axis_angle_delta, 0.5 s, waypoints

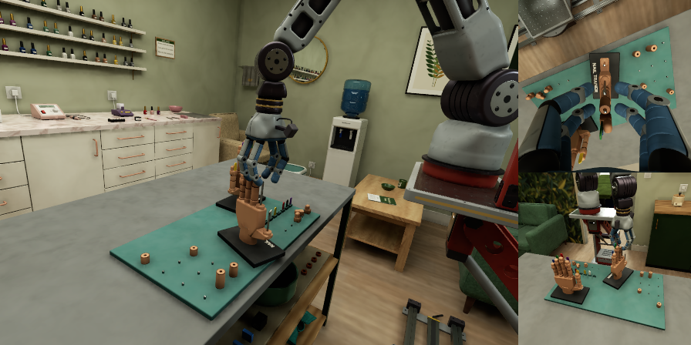R 580 323 212, 0 0 -100, 34 94 0, 29, tips 18 -23 147, 18 22 146, -18 23 146, -18 -23 147. Camera 269 859 412, 49 -82 -30, -84 -53 9

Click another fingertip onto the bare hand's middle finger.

position: -0.5 -4.8 5.4; rotation: 0.25 0.06 -0.97 9.0; gripper: 2.0; thumb: 0.0 0.4 0.0; index: 0.0 -0.3 0.0; middle: 0.0 -0.5 0.0; ring: 0.0 0.4 0.0
